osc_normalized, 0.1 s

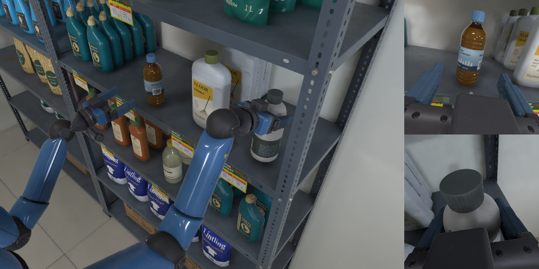R 802 -183 1416, 93 -8 -34, -9 -100 0, 76. L 639 291 1336, 99 -9 9, -9 -100 0, 94. Camera 153 -483 1944, 57 49 -66, 66 -75 0

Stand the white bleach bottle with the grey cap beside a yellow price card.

[-0.037, 0.005, -0.025, 0.000, 0.000, 0.000, -0.40, 0.000, 0.000, 0.000, 0.000, 0.000, 0.000, -0.99]
